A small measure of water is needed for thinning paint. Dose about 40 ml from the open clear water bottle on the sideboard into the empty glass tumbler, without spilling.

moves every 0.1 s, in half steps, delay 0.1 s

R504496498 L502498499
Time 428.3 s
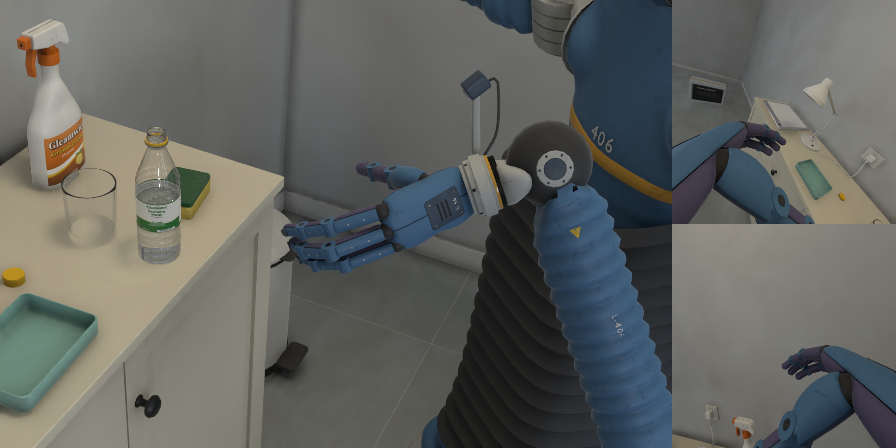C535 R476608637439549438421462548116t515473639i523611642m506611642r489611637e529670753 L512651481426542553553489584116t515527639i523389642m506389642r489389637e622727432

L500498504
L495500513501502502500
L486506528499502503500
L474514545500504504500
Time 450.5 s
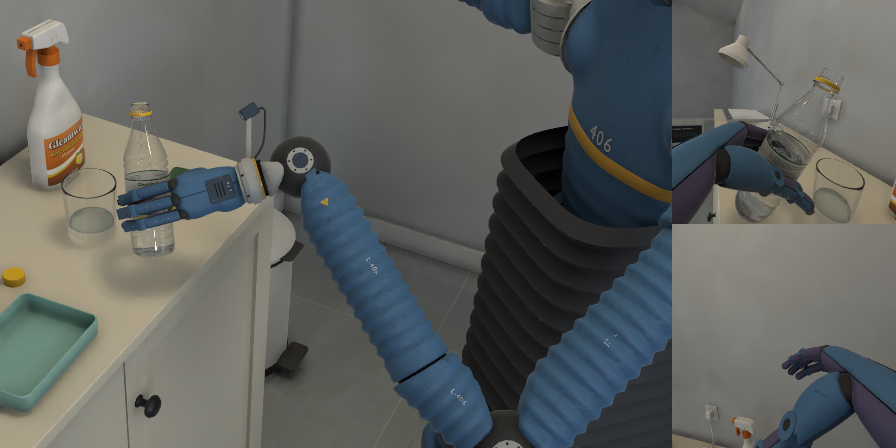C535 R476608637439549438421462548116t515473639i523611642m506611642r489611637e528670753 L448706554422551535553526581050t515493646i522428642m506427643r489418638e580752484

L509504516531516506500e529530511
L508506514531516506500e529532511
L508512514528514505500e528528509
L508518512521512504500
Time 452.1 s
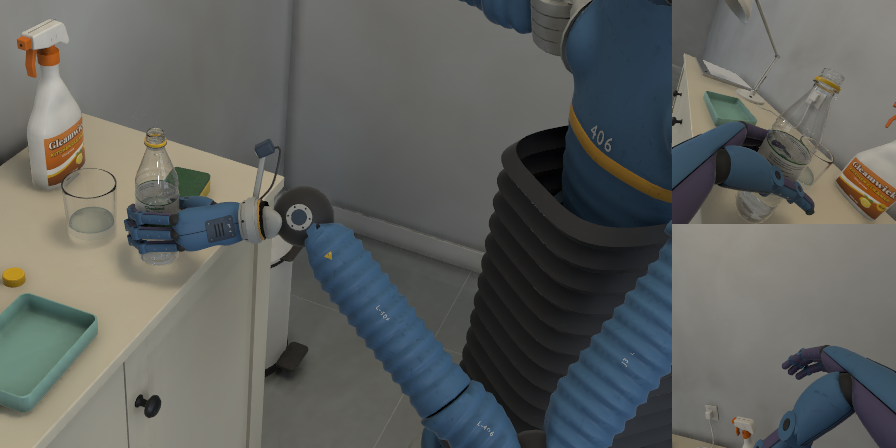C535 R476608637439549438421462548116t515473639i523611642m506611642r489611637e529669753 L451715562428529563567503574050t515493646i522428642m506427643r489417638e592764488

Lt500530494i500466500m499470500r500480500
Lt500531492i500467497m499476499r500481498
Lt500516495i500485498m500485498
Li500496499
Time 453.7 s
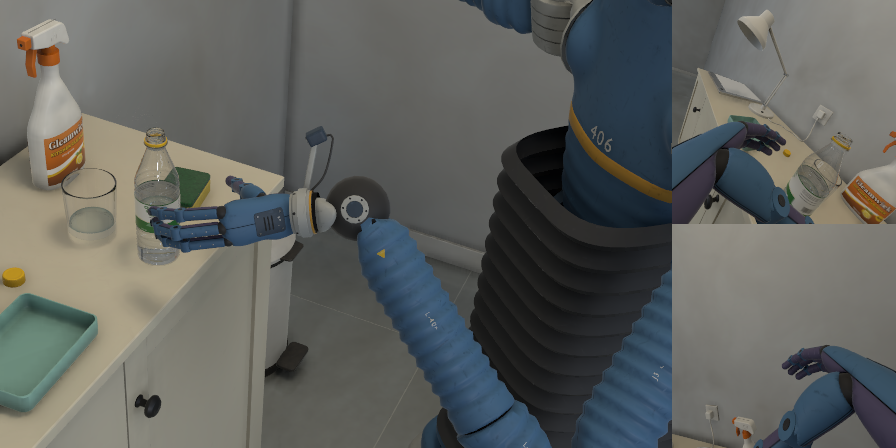C535 R476608637439549438421462548116t515473639i523611642m506611642r489611637e529669753 L470697545428529563567503574116t515527639i523389642m506389642r489388637e601758469

L545442464e509474463
L533456476e505480473
L522470486e503488483
L514480492e500494491
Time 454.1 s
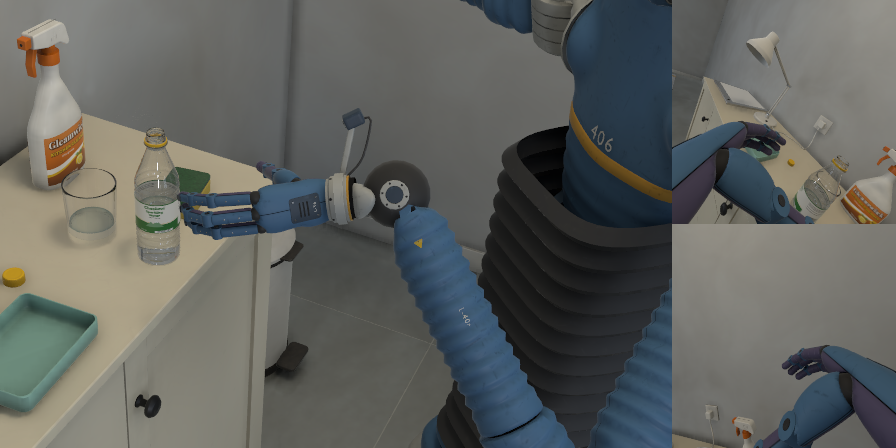C535 R476608637439549438421462548116t515473639i523611642m506611642r489611637e529669753 L480686537428529563567503574116t515527639i523389642m506389642r489388637e604752461

Le499500498
hold
hold
hold
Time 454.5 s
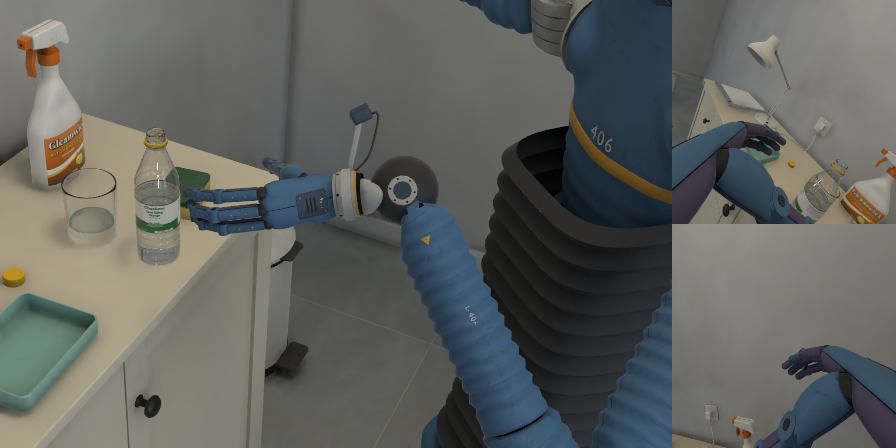C535 R476608637439549438421462548116t515473639i523611642m506611642r489611637e529670753 L481683536428529563567503574116t515527639i523389642m506389642r489388637e604751460

hold
hold
hold
hold
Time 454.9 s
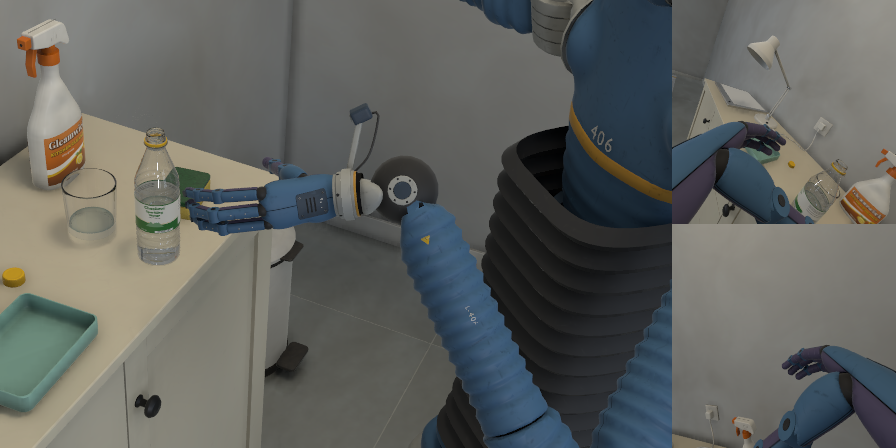C535 R476608637439549438421462548116t515473639i523611642m506611642r489611637e529670753 L481683536428529563567503574116t515527639i523389642m506389642r489388637e604751460

hold
hold
hold
hold
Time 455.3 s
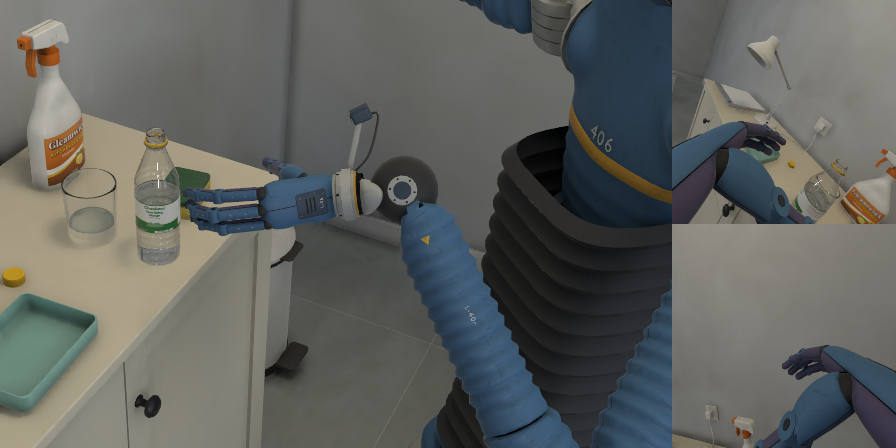C535 R476608637439549438421462548116t515473639i523611642m506611642r489611637e529670753 L481684536428529563567503574116t515527639i523389642m506389642r489388637e604751460

hold
hold
hold
hold
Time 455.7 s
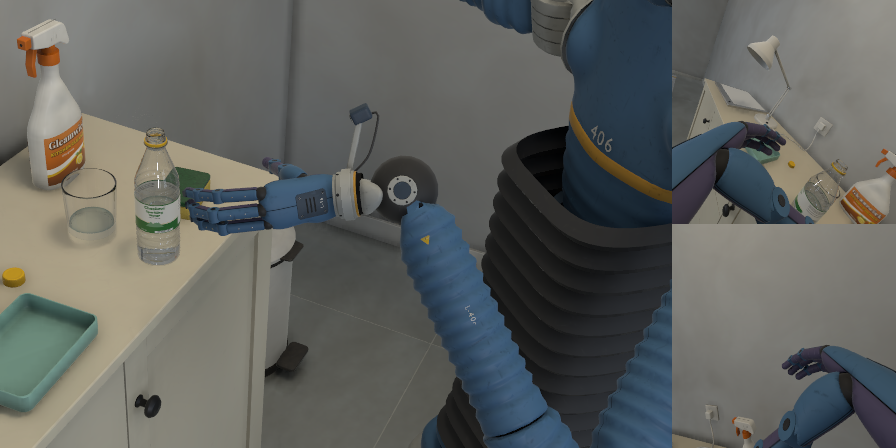C535 R476608637439549438421462548116t515473639i523611642m506611642r489611637e529670753 L481684536428529563567503574116t515527639i523389642m506389642r489388637e604751460

done
